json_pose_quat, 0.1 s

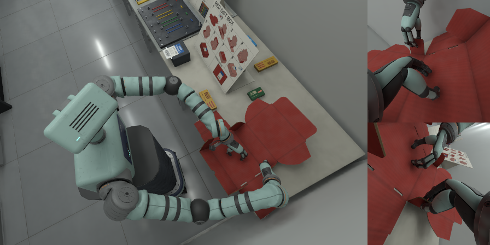R 660 -271 917, 48 3 -88, 0 100 3, 7, tips 13 29 105, 18 49 105, 4 49 105. L 558 -163 865, -4 -26 -96, -78 62 -13, 42, tips 14 -13 101, 18 -67 105, 3 -68 106. Base. Camera 350 -337 1859, 1 40 -92, 95 -29 -11
{"right": {"position": [0.660, -0.271, 0.917], "rotation": [0.248, 0.006, 0.969, 0.016], "gripper": 0.007, "thumb": [0.013, 0.029, 0.105], "index": [0.018, 0.049, 0.105], "middle": [0.004, 0.049, 0.105]}, "left": {"position": [0.558, -0.163, 0.865], "rotation": [0.075, 0.424, -0.896, 0.109], "gripper": 0.042, "thumb": [0.014, -0.013, 0.101], "index": [0.018, -0.067, 0.105], "middle": [0.003, -0.068, 0.106]}, "base": [0.000, 0.000, 0.000]}

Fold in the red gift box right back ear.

{"right": {"position": [0.660, -0.270, 0.916], "rotation": [0.235, 0.002, 0.972, 0.015], "gripper": 0.000, "thumb": [0.013, 0.035, 0.105], "index": [0.018, 0.044, 0.105], "middle": [0.004, 0.044, 0.105]}, "left": {"position": [0.557, -0.164, 0.856], "rotation": [0.074, 0.424, -0.896, 0.113], "gripper": 0.052, "thumb": [0.014, -0.002, 0.102], "index": [0.018, -0.068, 0.105], "middle": [0.003, -0.068, 0.105]}}
